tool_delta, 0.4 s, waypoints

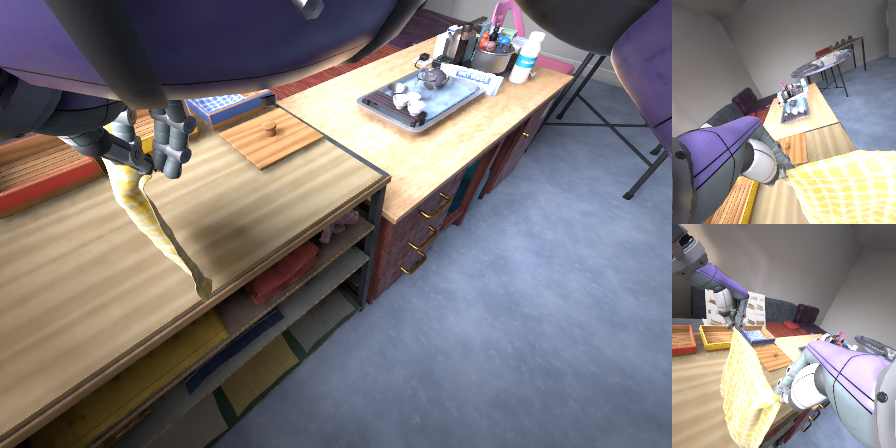R -167 153 200, -22 95 21, 19 -17 97, 0, tips 11 47 123, 22 48 125, 2 53 127, -13 47 121. L -300 153 342, 24 97 6, -48 17 -86, 0, tips 10 -49 123, 22 -48 125, 1 -53 127, -12 -46 122. Base. Head 0 50. Camera 435, 0 77 64, 100 0 0

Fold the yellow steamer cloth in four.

R496500506500500499500t510536476i496475486m503484491r500501500 L499499508500500500500t511464477i496524487m504515492 B500500500 E500500
